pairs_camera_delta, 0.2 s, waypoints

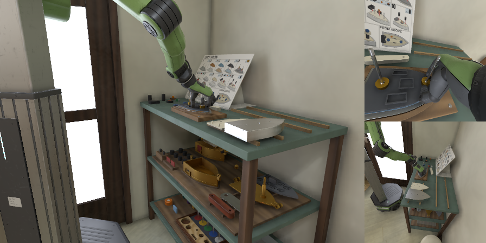R 91 -58 1044, 4 85 53, 100 -6 2, 18, tips 15 23 107, 17 68 107, 7 44 70, -10 40 62. Base. Camera 1050, -1 -97 -26

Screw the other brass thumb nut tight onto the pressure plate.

position x=-1 y=+0 z=+1 rotation rx=-0.2 ry=-23.4 rz=-6.2 grip=-5 thumb thumb_x=+2 thumb_y=+4 thumb_z=+0 index index_x=+0 index_y=-4 index_z=+1 middle middle_x=-1 middle_y=+0 middle_z=+4 ring ring_x=+0 ring_y=+0 ring_z=+4 | base forward=+0 left=+0 turn_left=+0.0
